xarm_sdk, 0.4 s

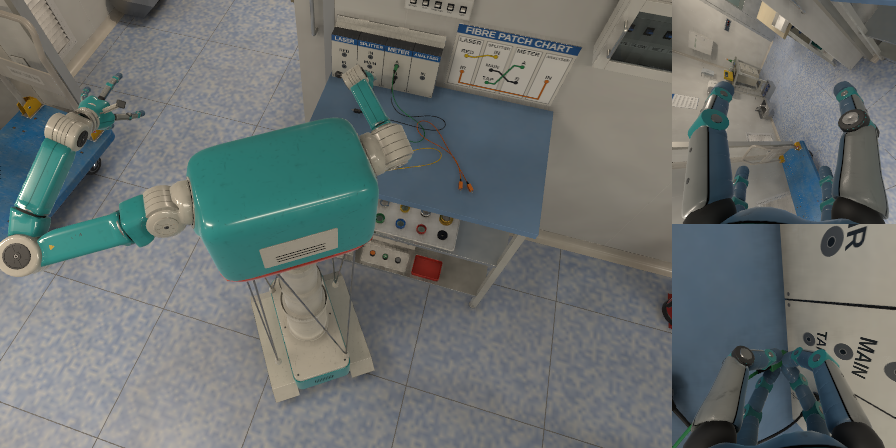R 594 -440 54, 53 -41 -74, -5 -89 46, 4, tips 0 -12 121, 6 0 119, 0 5 118, -15 0 123. L 384 356 428, 80 -37 -47, -54 -79 -30, 126, tips 0 73 123, 73 0 123, 0 -73 123, -73 0 123. Base. Camera -652 70 1364, 47 -14 -87, -30 -95 -1
right.set_servo_cartesian([594.4, -439.6, 54.0, 148.3, -29.4, 13.6])
right.set_gripper_position(24)
right.move_thumb(0.0, -11.9, 121.0)
right.move_index(6.4, 0.0, 119.0)
right.move_middle(0.0, 5.1, 118.0)
right.move_ring(-15.2, 0.0, 122.8)
left.set_servo_cartesian([383.8, 356.5, 428.1, -147.0, -56.0, -62.7])
left.set_gripper_position(850)
left.move_thumb(0.0, 72.7, 123.1)
left.move_index(72.8, 0.0, 123.1)
left.move_middle(0.0, -72.8, 123.1)
left.move_ring(-72.8, 0.0, 123.1)
base.move(0.0, 0.0, 0.0)

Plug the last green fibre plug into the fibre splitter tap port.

right.set_servo_cartesian([611.0, -444.6, 55.6, 147.1, -30.0, 16.9])
right.set_gripper_position(0)
right.move_thumb(0.0, -7.9, 119.0)
right.move_index(2.4, 0.0, 117.0)
right.move_middle(0.0, 4.6, 118.0)
right.move_ring(-3.3, -1.0, 116.9)
left.set_servo_cartesian([384.1, 356.5, 428.0, -147.0, -56.0, -62.7])
